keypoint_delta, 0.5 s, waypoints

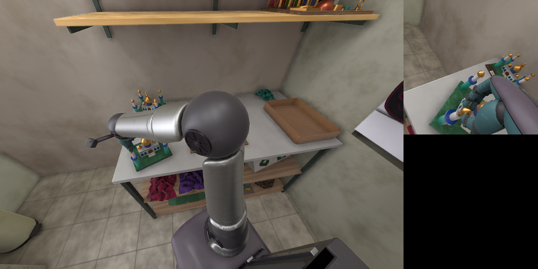R -334 486 401, 0 100 0, -63 0 78, 12, tips 15 31 124, 24 57 125, 7 59 125, -10 43 56, -22 42 51. Base. Camera 1466, 0 71 71, 100 0 0

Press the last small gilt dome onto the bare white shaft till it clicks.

R500496500492500509508500491t502513497i498492497m499495497r500500500l501498502 B500501500
